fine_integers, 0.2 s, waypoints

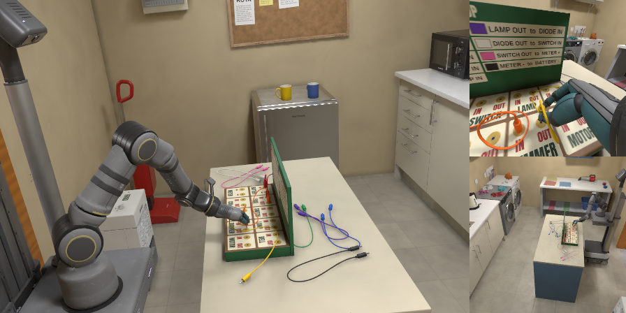R 454 320 81, 42 52 -75, 77 -64 -1, 1, tips 9 29 105, 15 48 107, 6 38 53. Base. Camera 461 -809 756, -2 93 -37, 100 -2 -9
45412,31990,8051,-24263,-11294,-9198,148,893,2896,10465,1470,4837,10655,579,3770,5276,0,0,0

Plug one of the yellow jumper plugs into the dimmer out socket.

46043,31440,9249,-24007,-11141,-9479,33,1354,3925,10186,1529,3724,10292,561,3770,5312,-1,9,-2
